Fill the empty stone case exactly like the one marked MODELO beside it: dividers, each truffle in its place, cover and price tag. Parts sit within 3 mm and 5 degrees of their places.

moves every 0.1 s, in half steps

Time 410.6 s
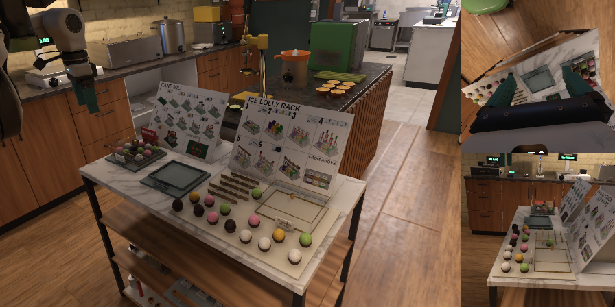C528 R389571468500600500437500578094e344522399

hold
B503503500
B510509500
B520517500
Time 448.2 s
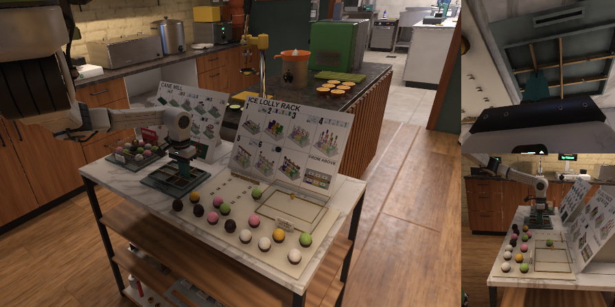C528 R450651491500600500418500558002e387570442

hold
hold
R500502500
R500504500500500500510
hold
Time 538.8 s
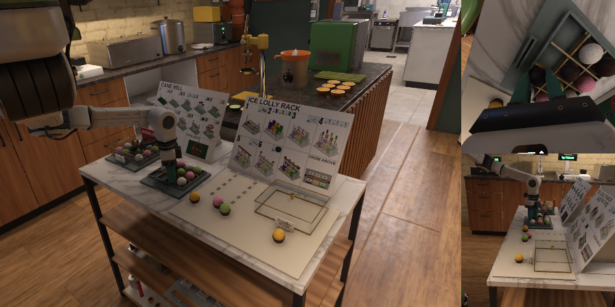C528 R439648486500600500483500599032e375566439

hold
hold
hold
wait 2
R500482500
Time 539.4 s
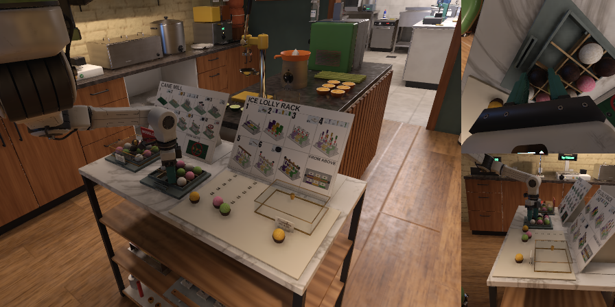C528 R439648486500600500483500599040e375566439

R503466497500498500505e491478505
R516458482500486500500
R534464466500474500500
R559476445500458500500
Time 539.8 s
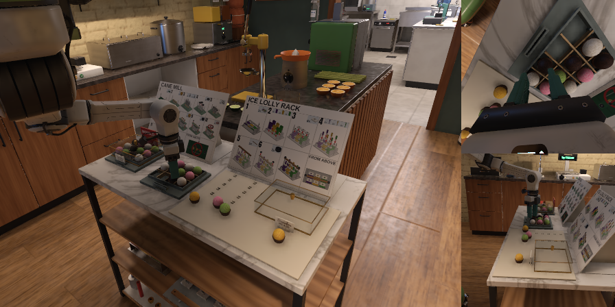C528 R444640481500600500470500595044e374563439

R576488429500444500500
R586494420500440500500e539534504
R588498418500438500500e547538503
R588498418499438499500e554542502
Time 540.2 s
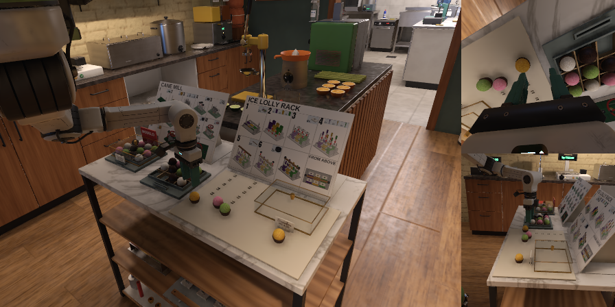C528 R462639464500600501432500574045e381570440

R588498418499438499500
R585500418500438500500
R583502419500440500500
R575506428500446500500
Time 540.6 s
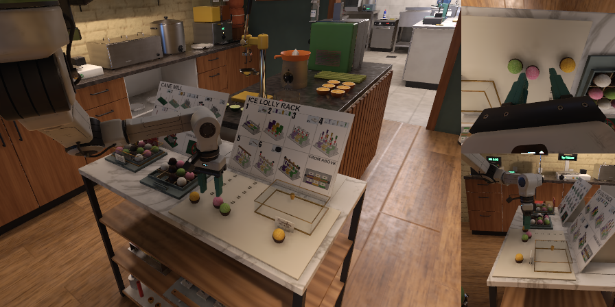C528 R479640447500600500407500538045e395580438

R563508441499454499500e558534486
R544510459499470499500
R525512477500482500500
R510510490
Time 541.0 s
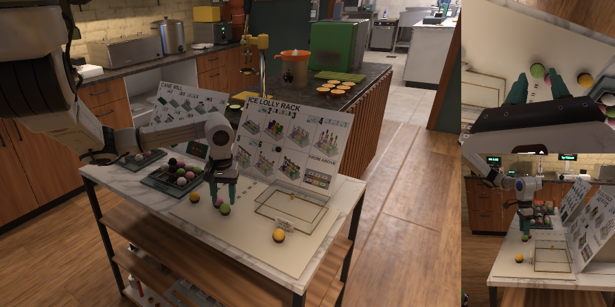C528 R487642439500600500402500518045e404586436

R503504497
hold
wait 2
R500516500
R501534499
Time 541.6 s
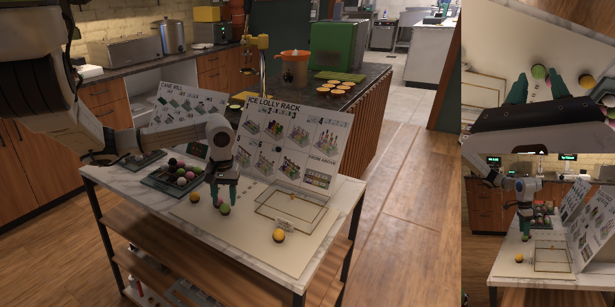C528 R487643439500600500402500518045e404587435

R500536497
R499526499500500500497
R500514500
R500506500
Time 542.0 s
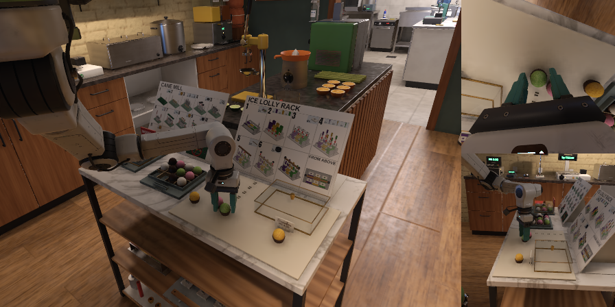C528 R487649439500600500402500518045e405589433

R500500500500500500497
R500500500500500500497
R500500500500500500497
R500500500500500500497
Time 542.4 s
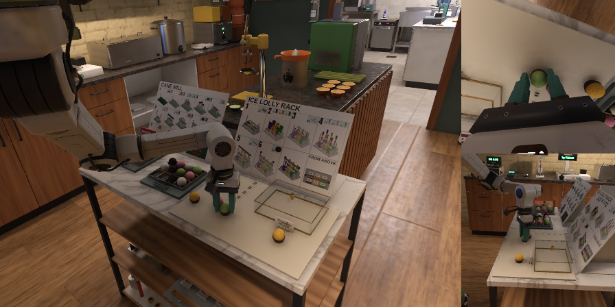C528 R487650439500600500402500518037e405589433

R500498500500500500497
R500498500500500500497
R500498500500500500497
hold
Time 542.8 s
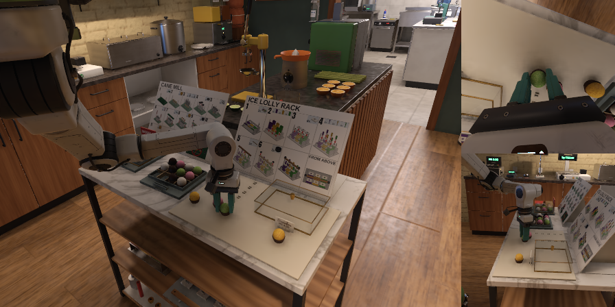C528 R488650439500600500402500518032e405589433

R500500500500500500497
R500498500
R499490499
R499476499
R499452501500502500500
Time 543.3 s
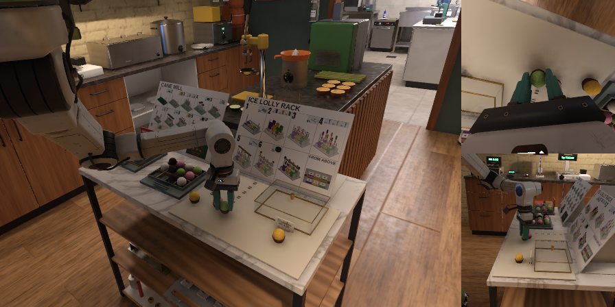C528 R487646439500600500402500518031e405588433

R490436510500508500500
R461442537500526500500e461458528
R428462564500544500500e433446527
R411482580500554500500e419444518
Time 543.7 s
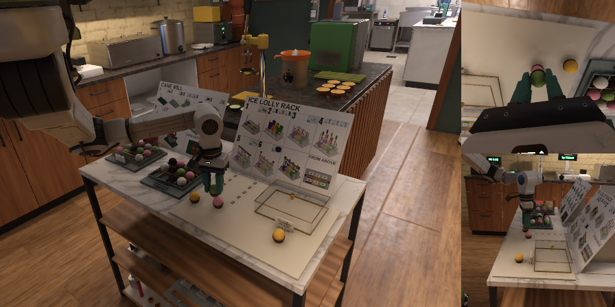C528 R477636448500600500408500540031e397580439

R407494582500556500500e422450507
R407498582499554501500e426452503
R408496583500554500500e435452501
R408498583500554500500e441454498
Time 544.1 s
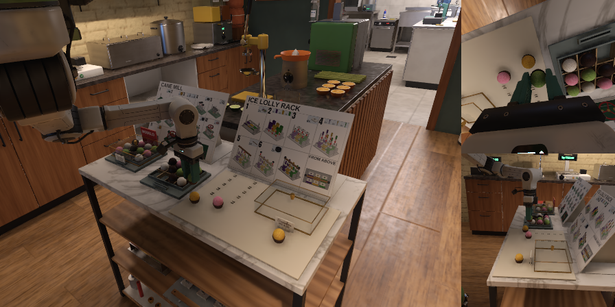C528 R458635466500600500431500573031e381570440

R406498584500554500500e449456495
R407498582500556500500e456462494
R408500580501554501500e463464496
R417504572501550501500e475472499
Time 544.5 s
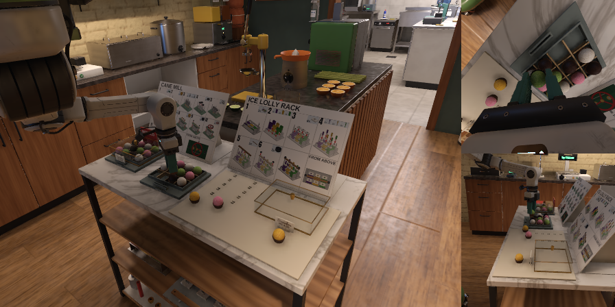C528 R439635484500600500464500593031e372562439

R430506563500542500500e483478499
R453510544500530500500e493492498
R472514526500518500500e499500499
R490510510
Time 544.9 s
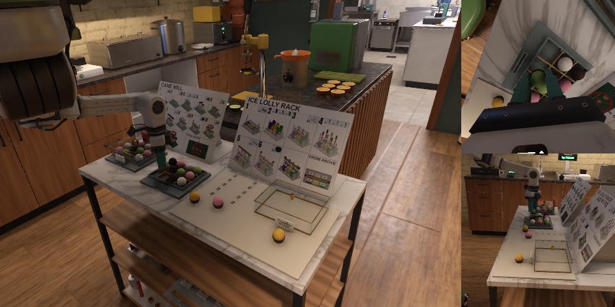C528 R430638492500600499483501599031e370559439

hold
R500498500
hold
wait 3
R499520499
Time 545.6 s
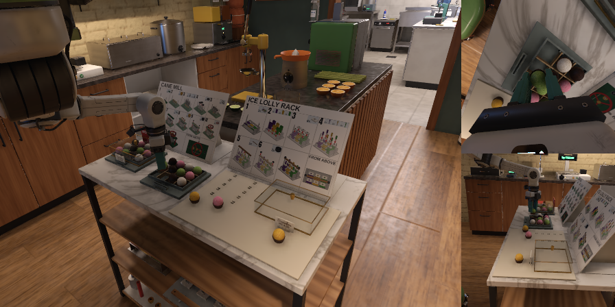C528 R430638492500600500483500599031e370559439

R499540499
R500544500
R500536500
R499526499
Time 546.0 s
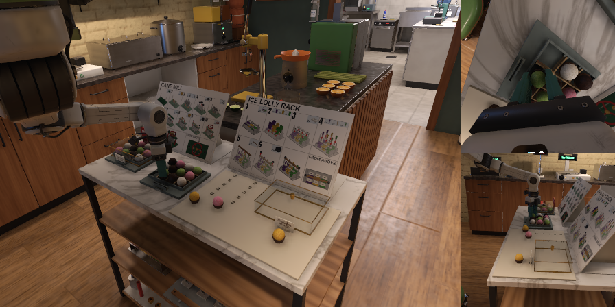C528 R429647492500600499483501599031e372564438

R500518500503500500509
hold
R500502500500500500500
hold
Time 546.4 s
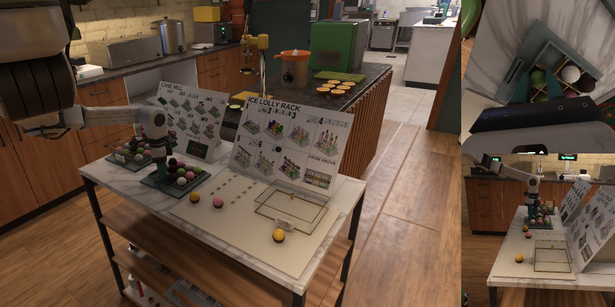C528 R429649492500600500483500599036e372565437

hold
hold
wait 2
R501482499
R503466497500500500505
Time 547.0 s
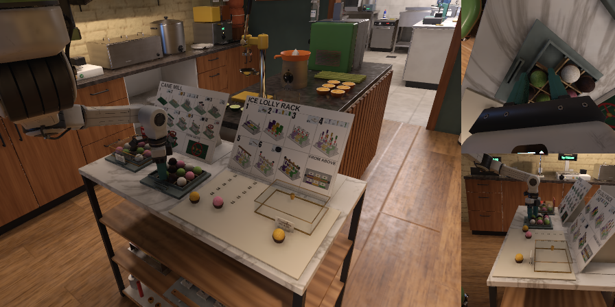C528 R430647492500600500483500599040e372564438

R516458485
R535464470e496482507
R563474450
R583486434
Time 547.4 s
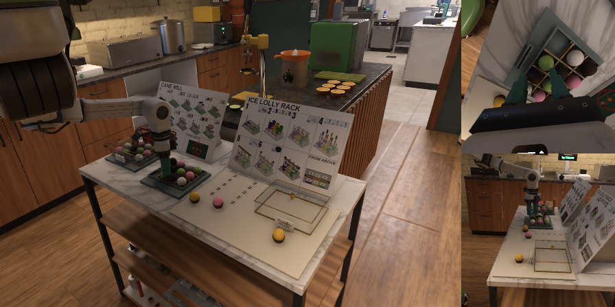C528 R437640486500600500483500599045e372561439

R592496425
R592498425e539514516
R592498425e547514519
R592498425e553516519
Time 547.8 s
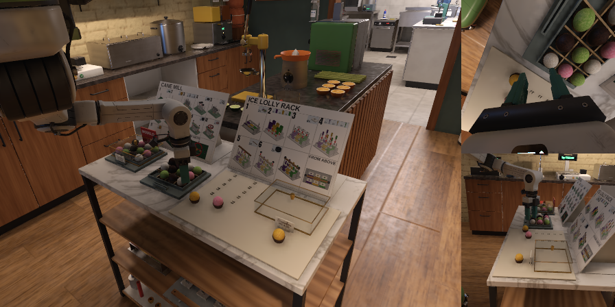C528 R456639470500600500483500599045e380565442

R592500423e559522516
R589502425e563522515
R579504435e562520513
R566508447
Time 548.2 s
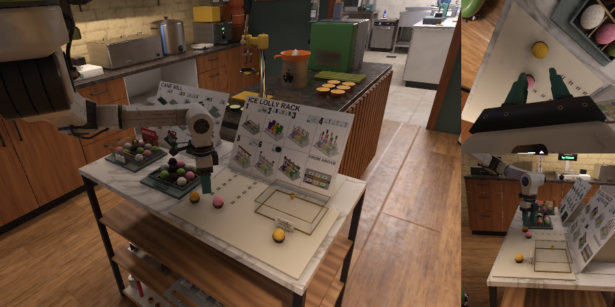C528 R474640455500600500483500599045e393569445

R545510463
R528512477
R512508492
hold
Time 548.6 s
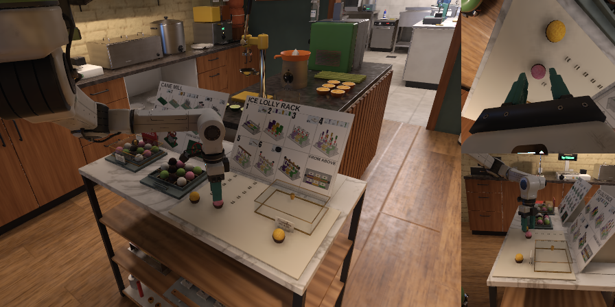C528 R481642449500600500483500599045e399572445

R500500500
hold
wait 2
R499518499
R499534499
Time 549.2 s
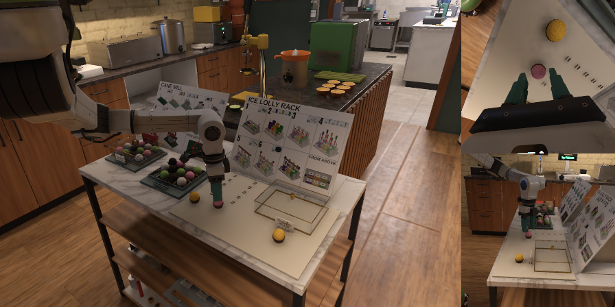C528 R481643449500600500483500599045e399572445

R500536500
R500526500500500500497
R500514500
R501506499
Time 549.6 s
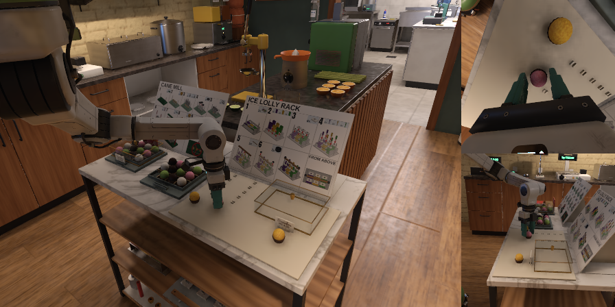C528 R481649449500600500483500599045e400575443

hold
hold
R499498499500500500497
hold
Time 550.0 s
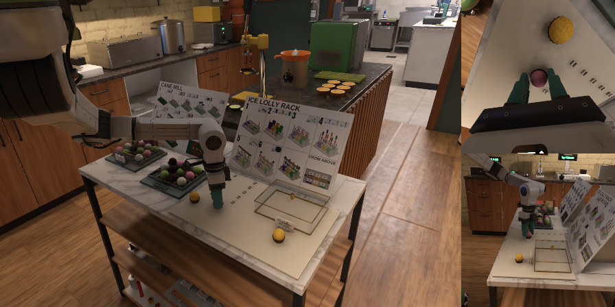C528 R481650449500600500483500599039e400575443

R500500500500500500497
hold
R500500500500500500497
hold
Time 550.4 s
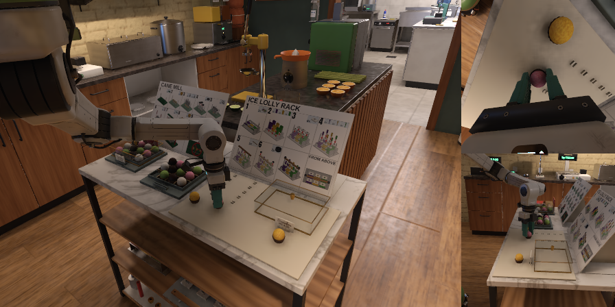C528 R481650449500600500483500599033e400575443

R500498500500500500497
hold
R500490500500500500497
R497478500
